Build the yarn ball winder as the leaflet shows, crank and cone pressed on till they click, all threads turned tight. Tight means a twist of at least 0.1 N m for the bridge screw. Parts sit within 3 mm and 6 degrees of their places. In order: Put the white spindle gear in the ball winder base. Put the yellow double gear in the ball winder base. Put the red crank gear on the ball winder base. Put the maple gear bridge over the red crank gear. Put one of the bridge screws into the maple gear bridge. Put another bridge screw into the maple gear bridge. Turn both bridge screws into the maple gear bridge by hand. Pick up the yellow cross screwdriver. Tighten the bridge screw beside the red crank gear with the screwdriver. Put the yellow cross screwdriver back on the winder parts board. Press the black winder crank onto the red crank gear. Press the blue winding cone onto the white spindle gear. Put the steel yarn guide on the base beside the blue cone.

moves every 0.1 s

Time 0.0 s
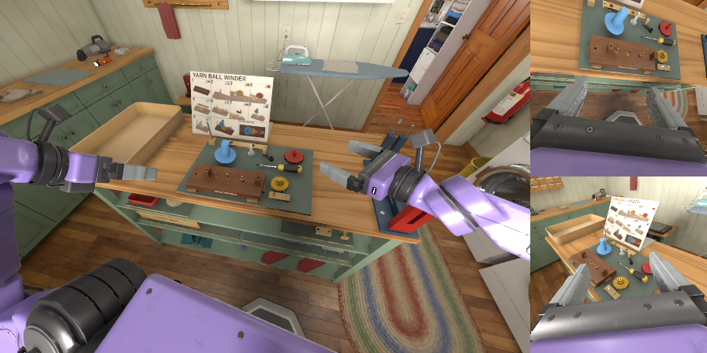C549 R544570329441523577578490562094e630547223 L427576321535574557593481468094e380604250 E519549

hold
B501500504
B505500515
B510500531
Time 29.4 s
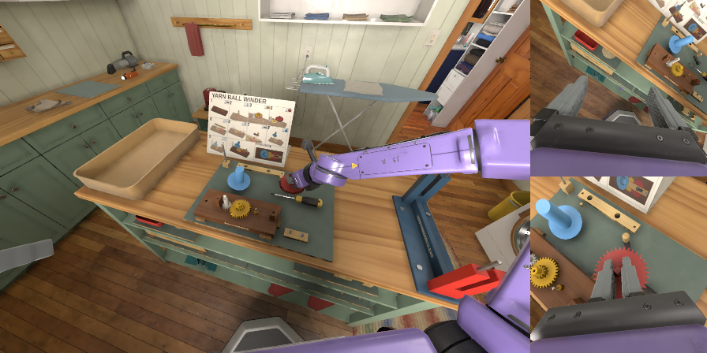C545 R523614358466576556585499552015e595525284 L395578280507574566598481511094e384605195 E494546

R434497459500489501500
R435499459500490501500
R440503462500491500500
R447506466500493500500
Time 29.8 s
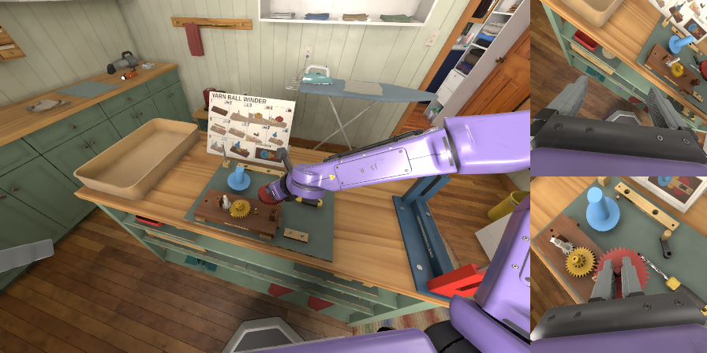C545 R503613346461576552580499561015e587523288 L395578280507574566598481511094e384605195 E494546

R459512474
R471517482
R483520489500499501500
R492519495
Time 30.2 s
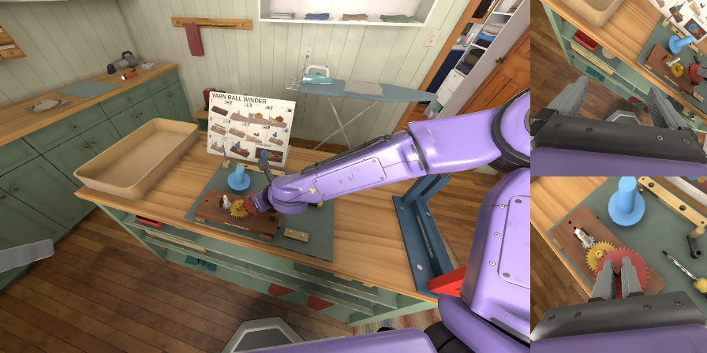C545 R493617339459576551577499563015e579525293 L395578280507574566598481511094e384605195 E494546

R497514498
hold
R500503499
hold
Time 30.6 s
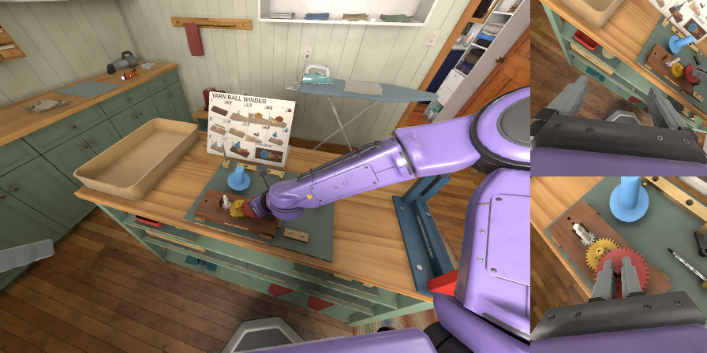C545 R492621339458575551577500564015e578527295 L395578279507574566598481511094e384605195 E494546

hold
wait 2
R500501500500499500500
R500502500
R500504500
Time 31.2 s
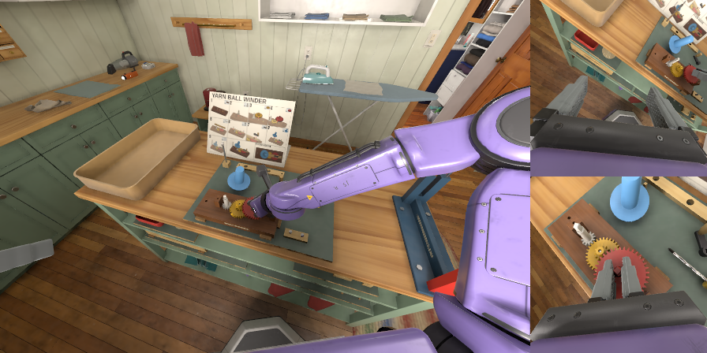C545 R492621339458576550577500564015e579527296 L395578280507574566598481511094e384605195 E494546

R501505500
R501506500
R501507500
R500508500
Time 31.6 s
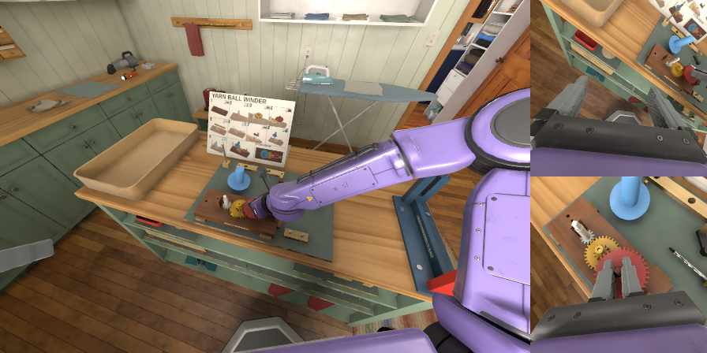C545 R492623339458576550577500564015e579528297 L395578280507574566598481511094e384606196 E494546

R500508500
R500507500
R500507500
R500507500
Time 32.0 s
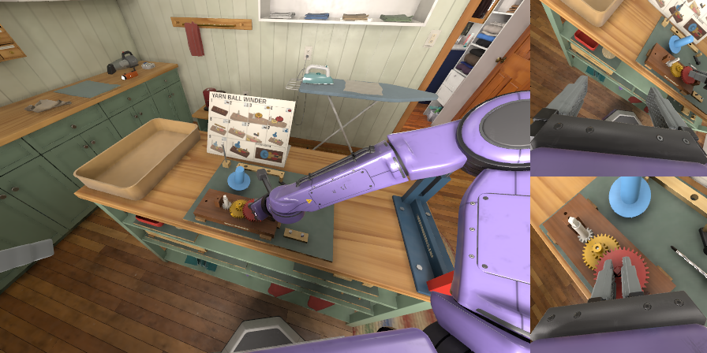C545 R492625339458576550577500564015e578530298 L395578280507574566598481511094e384605195 E494546

R500507500
hold
hold
hold
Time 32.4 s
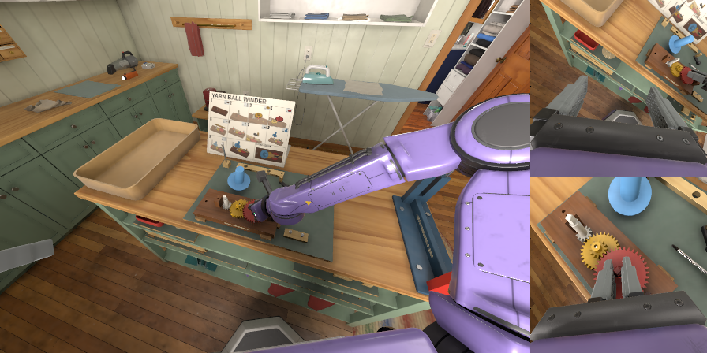C545 R492627339458575550577500564015e578531299 L395578280507574566598481511094e384606196 E494546

hold
R500502500499500500522
hold
R500501500
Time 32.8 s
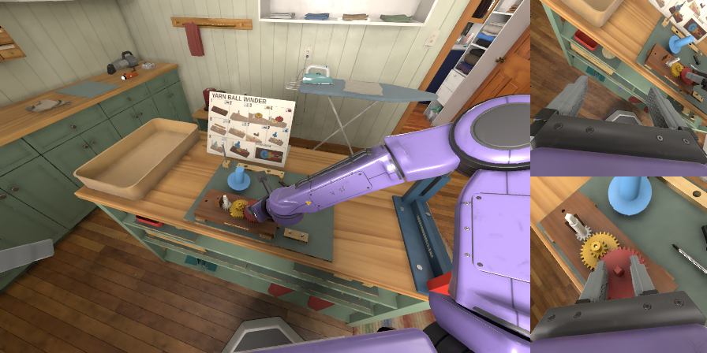C545 R492627339458576550577500564037e578532299 L395578280507574566598481511094e384606195 E494546

hold
hold
hold
R503491497
R505482495e505484486
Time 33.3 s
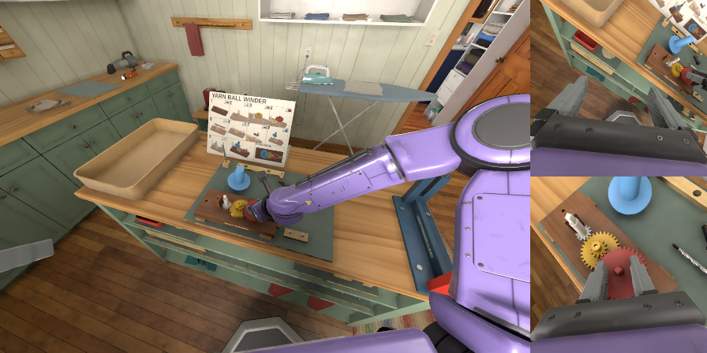C545 R492626338458576550577500564037e578531299 L395578279507574566598481511094e384605195 E494546

R509469496500499500500
R512462501500497500521
R516460516500493500500
R519464532500490500500
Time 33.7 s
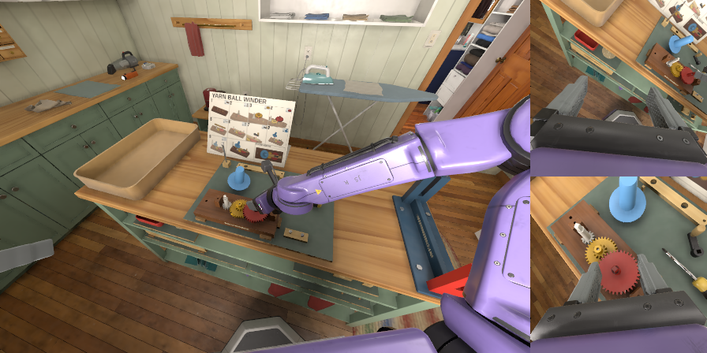C545 R496616340456576548574500567058e582524292 L395578280507574567598481511094e384606196 E494546

R521471546501488501500
R520478555501486502500
R519485560501484502500
R520492564501482502500
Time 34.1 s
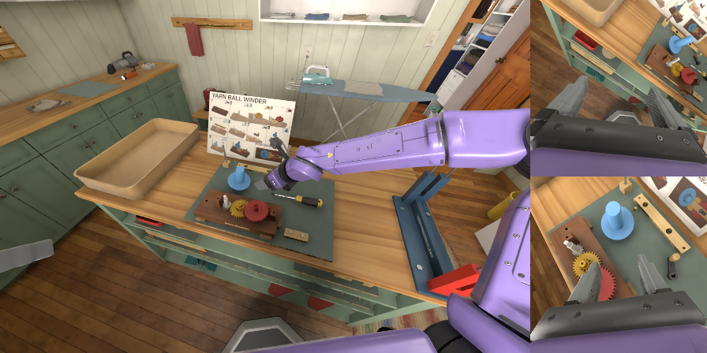C545 R501609355449575543564500577058e589525290 L395578280507574567598481511094e384606196 E494546

R521498567501480502500
R523504568501479502500
R522509568501479502500
R520514567502480502500 L499500500
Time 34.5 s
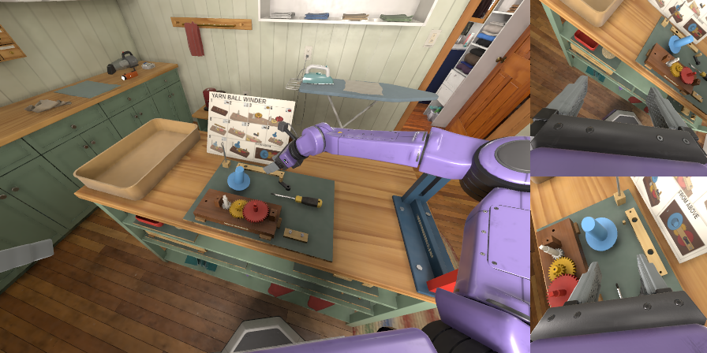C545 R507610376441574532547500588058e597547300 L395578279507574567598481511094e384606195 E494546

R517522563502482503500
R513530558502484503500
R509537546501487502500
R504540533501489502500
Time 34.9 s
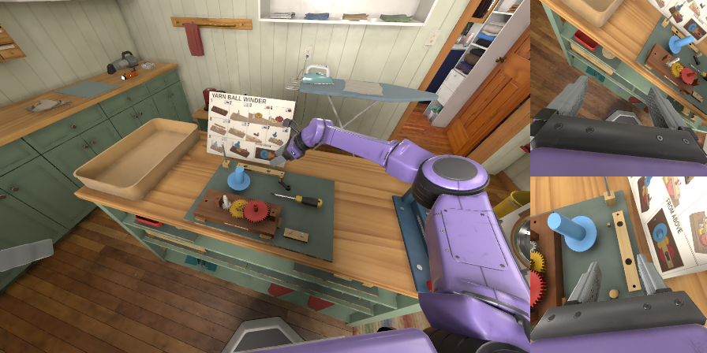C545 R512619392435573522533501595058e590563308 L395578280507574566598481511094e384605195 E494546

R499537519
R497531510
R497520504
R499512501
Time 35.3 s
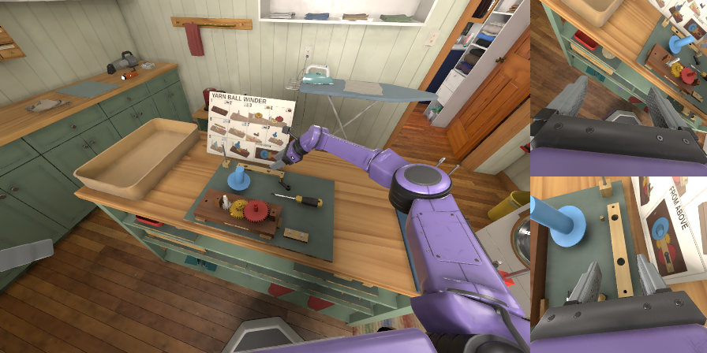C545 R511628396433572519528501596058e583571311 L395578280507574566598481511094e384605195 E494546

hold
R500502500
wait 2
R496508501
R493517503501500499500
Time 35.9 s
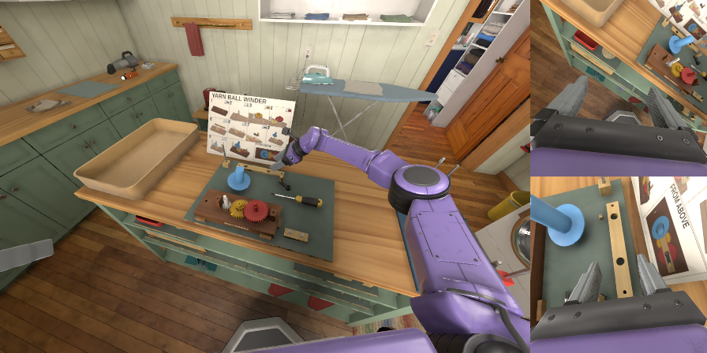C545 R511629396433572519528500596058e583572311 L395578280507574566598481511094e384605196 E494546

R489525504
R487528505
R487526504500501500500
R490522503
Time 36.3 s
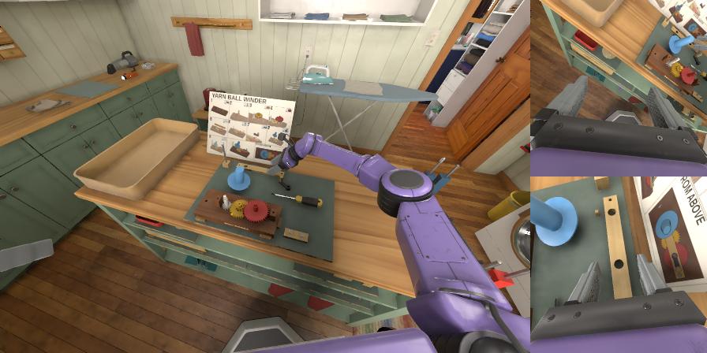C545 R508636397434572520528499596058e578576313 L395578280507574566598481511094e384605195 E494546

R493515502
R496509501500500500500
hold
R500501500
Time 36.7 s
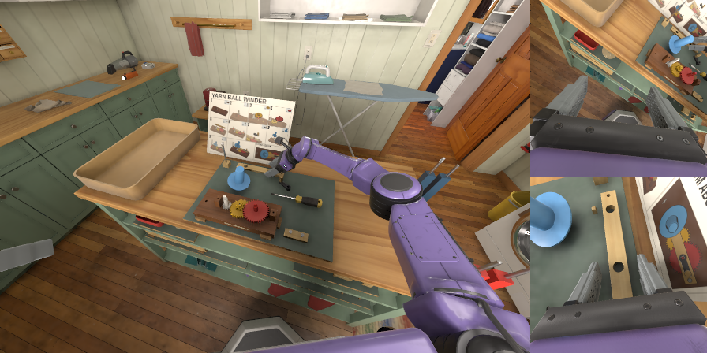C545 R506640398434572520528500596058e576579313 L395578280507574566598481511094e384605195 E494546

hold
R500500500500500500460
R500499500500500500460
R500500500500500500460
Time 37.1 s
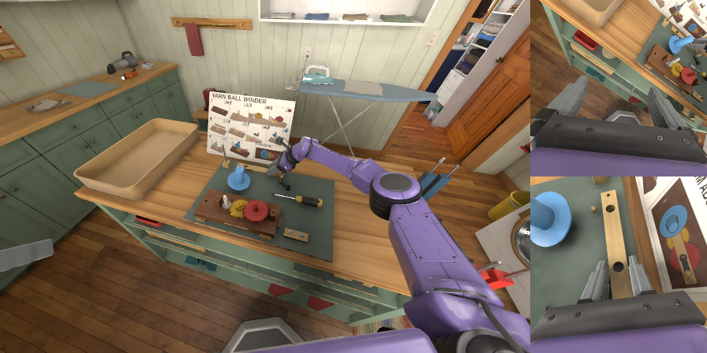C545 R506640398434572520528500596029e576579313 L395578280507574566598481511094e384605196 E494546

R500500500500500500490
R500500500500500500490
R500500500500500500490
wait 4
R500490500
R500478499
R500460497
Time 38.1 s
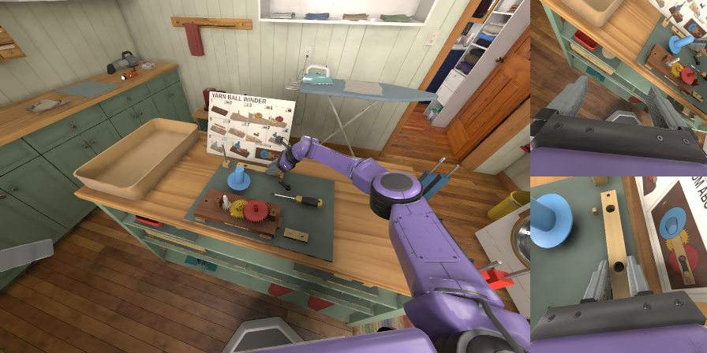C545 R506638398434572520529500596029e576578313 L395578280507574566598481511094e384605195 E494546

R499447492e516464496
R497438482e524456492
R495436471e529454489
R492442458
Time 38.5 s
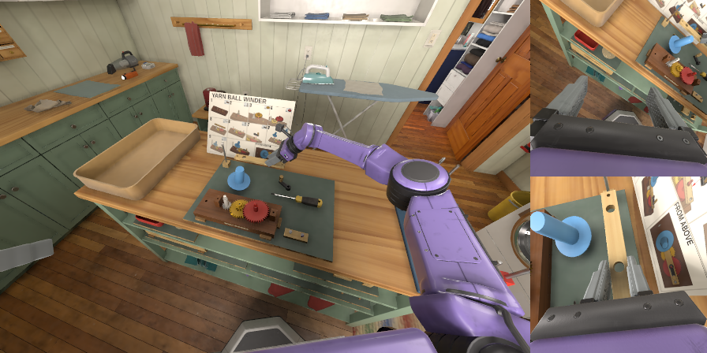C545 R505622394434572521529499596029e582567311 L395578280507574566598481511094e384605195 E494546

R490450447
R488459437
R487468431
R485477427
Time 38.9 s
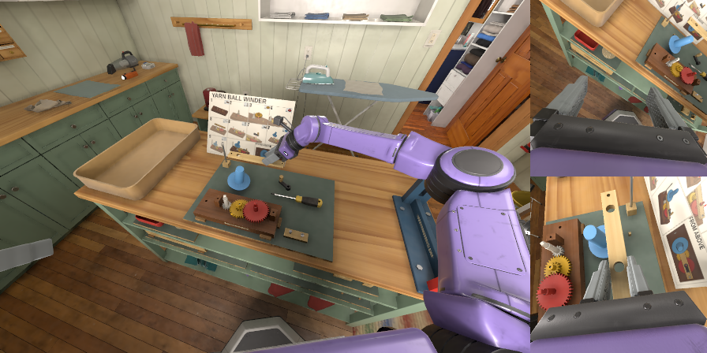C545 R502608378434572521529499596029e593555305 L395577280507574566598481511094e383605196 E494546

R485484425
R484492424e521472476
R485498424
R486507428500499499500
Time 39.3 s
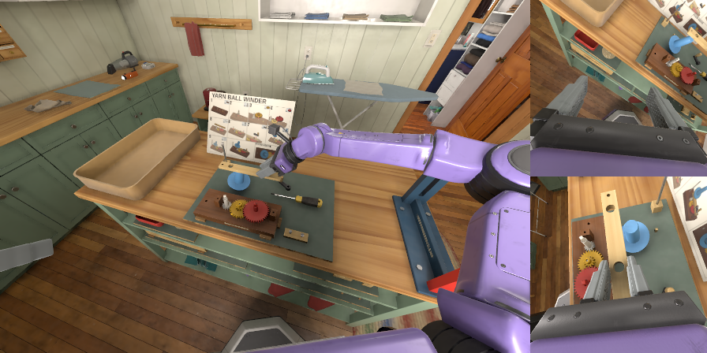C545 R497604356434572520529499596029e601547298 L395578280507574566598481511094e384605196 E494546

R487514434
R490523449
R493529465
R496530481
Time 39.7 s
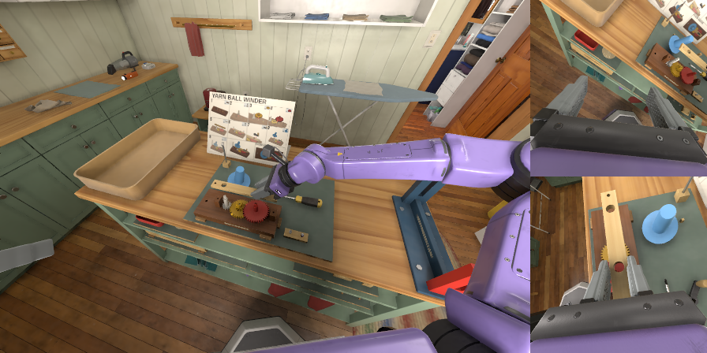C545 R494609339434572520528499596029e601541294 L395578280507574566598481511094e384606196 E494546

R498526491
R500518497
hold
hold
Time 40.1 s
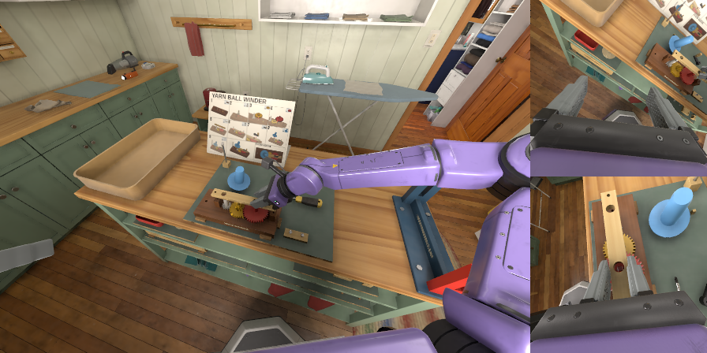C545 R493616337434572520528499596029e600542295 L395578280507574566598481511094e384605195 E494546

hold
R500500500
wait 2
R499500501500500501500
R499502501
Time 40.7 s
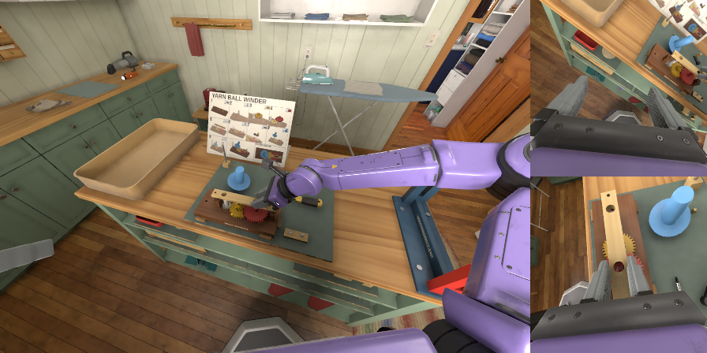C545 R493616337434572520528499596029e600542296 L395578280507574566598481511094e384605195 E494546

R499504501
R500506501
R500507500
R500508500
